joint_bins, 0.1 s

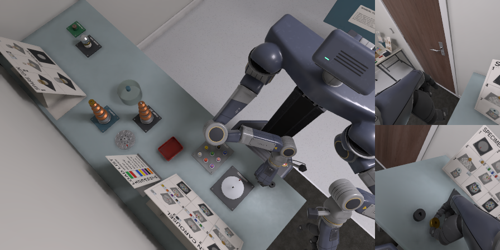R joints -10 67 -109 106 28 -95 113, 293 99 16, 0 0 -100, 98 18 0, 10, tips 15 27 124, 16 61 125, 7 44 64, -10 41 57, -21 41 52. L joints 65 95 -57 120 67 -111 106, 443 292 325, 29 -19 -94, -54 -84 0, 32, tips 16 -14 124, 15 -79 125, 6 -43 74, -10 -40 66, -21 -39 59. Torso joints 599. Base. Camera 671 -17 1300, -23 -24 -94, -71 70 0

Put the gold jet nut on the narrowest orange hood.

129 131 133 133 132 123 125 0 128 128 128 128 128 128 128 129 127 127 129 128 128 128 128 128 128 128 128 128 128 128 86 128 128 128 128 128 128 128 128 128 128 128 128 128 128 128 128 128 128 128
